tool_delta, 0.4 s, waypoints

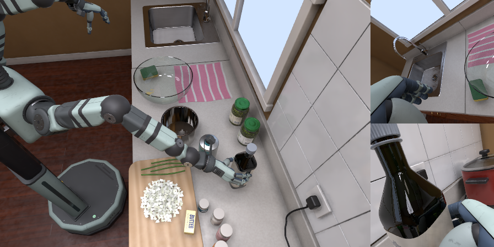R 215 788 369, 82 40 42, 46 -2 -89, 63, tips 12 5 104, 17 82 106, 2 80 105, -11 79 102. L -358 564 902, 0 100 0, -60 0 -80, 81, tips 13 10 103, 18 -89 104, 3 -89 105, -11 -90 102. Camera 965, 1 81 58, 100 -1 0

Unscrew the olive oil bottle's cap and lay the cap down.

R579438494543510468485t504541489i500482502m501483498r501492500 L500500500
